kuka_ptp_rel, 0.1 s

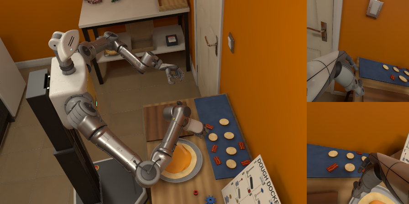R joints 40 54 -36 112 -147 87 -93, 623 -236 84, 13 22 -97, 84 -54 0, 17, tips 16 28 123, 17 74 124, 7 47 80, -11 43 71. L joints 34 64 -58 123 14 -37 120, 615 143 133, 16 -74 -65, -98 -21 0, 17, tips 16 -27 123, 18 -74 124, 7 -47 80, -11 -43 71. Torso joints 775. Base. Camera 328 -1200 1330, 6 71 -70, 97 -20 -12

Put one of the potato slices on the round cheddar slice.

R: PTP_REL {A1 0.02, A2 0.00, A3 0.00, A4 0.24, A5 -0.05, A6 0.20, A7 0.12}
R: GRIP(16.9)
L: PTP_REL {A1 -0.16, A2 0.13, A3 0.11, A4 0.16, A5 -0.10, A6 0.05, A7 0.05}
L: GRIP(17.0)
SET_base({forward 1.2, left -2.6, turn_left 0.32})
